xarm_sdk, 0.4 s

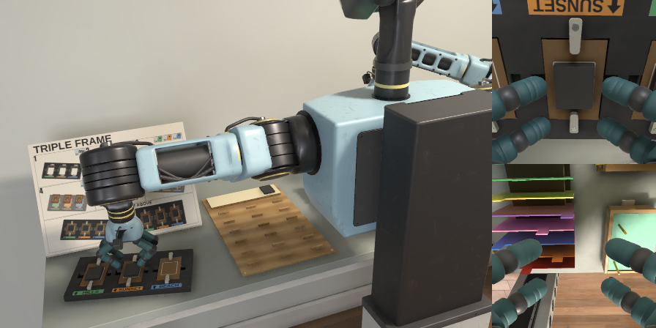R 399 -213 240, 0 0 -100, 0 -100 0, 45, tips 19 -30 115, 19 30 115, -19 30 115, -19 -30 115. L 324 508 30, 1 0 -100, 26 97 0, 37, tips 19 27 111, 19 -27 111, -19 -27 111, -19 27 111. Base. Camera -674 511 726, 87 -27 -42, -32 -95 -5
right.set_servo_cartesian([398.9, -213.1, 240.4, -179.7, -0.1, 0.0])
right.set_gripper_position(339)
right.move_thumb(18.6, -30.5, 114.6)
right.move_index(18.6, 30.2, 114.6)
right.move_middle(-18.6, 30.2, 114.8)
right.move_ring(-18.6, -30.4, 114.5)
left.set_servo_cartesian([324.1, 507.8, 29.8, 180.0, 0.3, 164.8])
left.set_gripper_position(284)
left.move_thumb(18.6, 26.9, 111.3)
left.move_index(18.6, -26.6, 110.9)
left.move_middle(-18.6, -26.6, 111.1)
left.move_ring(-18.6, 26.7, 111.1)
base.move(0.0, 0.0, 0.0)

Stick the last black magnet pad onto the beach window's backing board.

right.set_servo_cartesian([399.0, -213.2, 240.3, -179.7, -0.1, 0.0])
right.move_index(18.6, 29.5, 114.8)
right.move_middle(-18.6, 30.6, 115.1)
right.move_ring(-18.6, -30.2, 114.2)
left.set_servo_cartesian([346.0, 428.6, 53.2, 180.0, 0.3, 165.5])
left.set_gripper_position(285)
left.move_thumb(18.6, 26.2, 111.1)
left.move_index(18.6, -26.6, 110.8)
left.move_middle(-18.6, -26.4, 111.1)
left.move_ring(-18.6, 27.1, 111.1)
base.move(0.0, 0.1, 0.0)
